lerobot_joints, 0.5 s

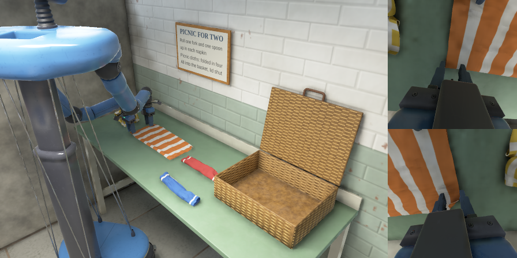R joints -6 31 59 -1 -92 -137, 608 -166 851, -3 -2 -100, 60 80 -3, 35. L joints -35 22 75 2 -90 0, 493 -85 852, 7 -9 -99, -58 -81 3, 35. Torso joints 737. Base. Camera -1116 -881 1772, 86 20 -47, 21 -98 -3
{"right_j1.pos": -5.7, "right_j2.pos": 31.4, "right_j3.pos": 58.6, "right_j4.pos": -0.8, "right_j5.pos": -92.0, "right_j6.pos": -137.1, "right_grip.pos": 37, "left_j1.pos": -35.2, "left_j2.pos": 21.5, "left_j3.pos": 74.6, "left_j4.pos": 2.0, "left_j5.pos": -90.0, "left_j6.pos": -0.2, "left_grip.pos": 37, "t1.pos": 737.2, "forward.pos": 0.0, "left.pos": 0.0, "turn_left.pos": 0.0}

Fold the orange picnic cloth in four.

{"right_j1.pos": -6.5, "right_j2.pos": 32.3, "right_j3.pos": 54.6, "right_j4.pos": -2.1, "right_j5.pos": -88.9, "right_j6.pos": -136.8, "right_grip.pos": 37, "left_j1.pos": -34.6, "left_j2.pos": 23.7, "left_j3.pos": 68.7, "left_j4.pos": 3.2, "left_j5.pos": -88.2, "left_j6.pos": -0.5, "left_grip.pos": 37, "t1.pos": 737.2, "forward.pos": 0.0, "left.pos": 0.0, "turn_left.pos": 0.0}
